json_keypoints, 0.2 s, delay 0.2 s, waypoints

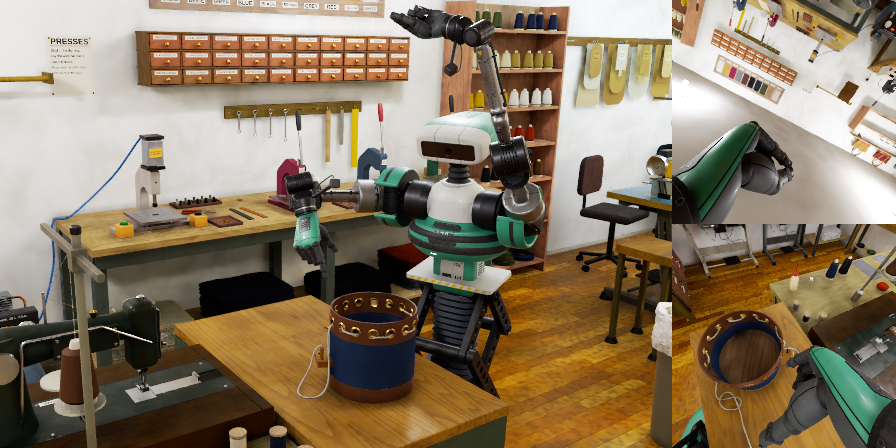R 527 -134 1141, -43 29 -85, 89 31 -34, 69, tips 15 -12 123, 15 101 125, 6 44 74, -10 41 66, -22 39 60. L 370 -51 1761, 49 -80 36, 80 57 19, 0, tips 15 -39 124, 17 -50 125, 6 -43 68, -10 -41 61, -21 -40 55. Base. Camera 2010 835 1708, -81 -52 -25, -54 84 2
{"right": {"points": [578.6, -168.9, 1243.6, 487.1, -148.4, 1156.4, 566.1, -120.4, 1125.8], "thumb": [14.9, -11.7, 123.0], "index": [15.4, 101.5, 125.1], "middle": [6.3, 43.6, 74.3], "ring": [-10.2, 40.7, 66.2], "little": [-21.5, 39.4, 59.9]}, "left": {"points": [312.1, 44.2, 1717.5, 378.4, -45.6, 1762.6, 362.4, -57.0, 1758.9], "thumb": [14.6, -38.9, 123.6], "index": [17.3, -50.1, 125.3], "middle": [6.4, -43.4, 68.5], "ring": [-9.7, -40.8, 60.8], "little": [-21.4, -40.3, 55.0]}, "base": [0.0, 0.0, 0.000]}

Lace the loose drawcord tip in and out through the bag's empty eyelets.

{"right": {"points": [571.1, -172.0, 1237.0, 488.0, -154.0, 1145.1, 549.5, -124.9, 1123.0], "thumb": [14.9, 3.4, 123.2], "index": [15.4, 91.4, 125.2], "middle": [6.3, 43.6, 74.1], "ring": [-10.3, 40.7, 65.7], "little": [-21.3, 39.5, 59.9]}, "left": {"points": [311.9, 57.1, 1709.2, 388.4, -29.3, 1743.7, 372.8, -41.6, 1741.5], "thumb": [14.6, -34.3, 123.6], "index": [16.7, -58.0, 126.2], "middle": [6.4, -43.3, 71.5], "ring": [-9.8, -40.8, 63.3], "little": [-21.4, -39.3, 56.9]}, "base": [0.1, 0.0, 0.000]}
